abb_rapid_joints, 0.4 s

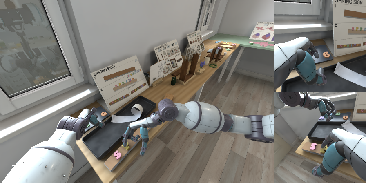R joints 39 31 -42 116 51 -60 44, 531 69 55, -35 59 -72, 92 36 -15, 55, tips 21 6 153, 22 109 155, 8 55 93. L joints 63 46 -57 97 45 -41 67, 785 137 66, 6 -57 -82, -99 -13 2, 24, tips 24 -27 133, 25 -89 135, 9 -54 93. Torso joints 484. Base. Camera 252 227 633, 66 -46 -60, -59 -81 -3
T_ROB_R: MoveAbsJ [39.4,30.8,-41.6,115.6,51.5,-59.7,44.0], vmax, fine, tool0;
T_ROB_R: g_MoveTo 55.3;
T_ROB_R: Set_thumb [21.0,6.2,153.2];
T_ROB_R: Set_index [21.6,109.1,155.0];
T_ROB_R: Set_middle [8.5,54.6,93.3];
T_ROB_L: MoveAbsJ [62.8,45.8,-56.5,96.6,44.8,-40.7,67.1], vmax, fine, tool0;
T_ROB_L: g_MoveTo 24.0;
T_ROB_L: Set_thumb [23.9,-27.2,133.2];
T_ROB_L: Set_index [25.1,-88.9,134.9];
T_ROB_L: Set_middle [8.7,-54.3,92.7];
Set_torso [484.4];
Set_base [0.0,0.0,0.0];

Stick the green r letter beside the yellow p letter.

T_ROB_R: MoveAbsJ [39.0,30.6,-41.9,114.9,50.9,-59.3,43.8], vmax, fine, tool0;
T_ROB_R: g_MoveTo 55.1;
T_ROB_R: Set_thumb [21.1,6.3,153.2];
T_ROB_R: Set_index [21.2,108.9,154.1];
T_ROB_R: Set_middle [8.7,54.6,93.6];
T_ROB_L: MoveAbsJ [69.0,39.7,-59.2,80.2,54.5,-36.3,55.2], vmax, fine, tool0;
T_ROB_L: g_MoveTo 24.3;
T_ROB_L: Set_thumb [23.9,-27.2,132.9];
T_ROB_L: Set_index [25.1,-88.9,134.8];
T_ROB_L: Set_middle [8.7,-54.4,92.6];
Set_base [0.1,-0.1,0.0];
